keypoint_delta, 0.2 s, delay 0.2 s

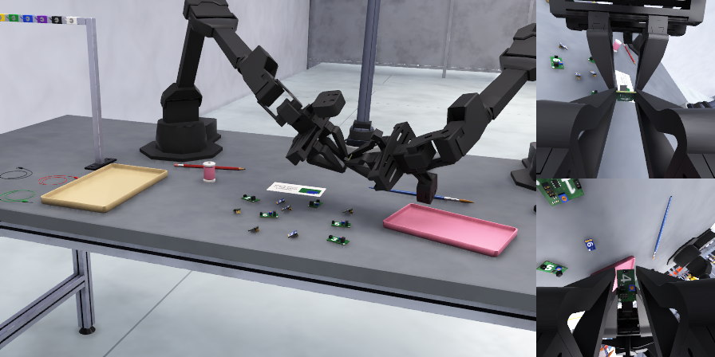R 155 318 1108, 73 68 4, 43 -50 75, 23. L 171 308 1092, -69 33 64, 45 -50 74, 19. Camera 413, 1 30 95, 100 -2 0

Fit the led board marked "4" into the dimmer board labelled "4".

R499499501495505493504495509 L500500500495505493504495507
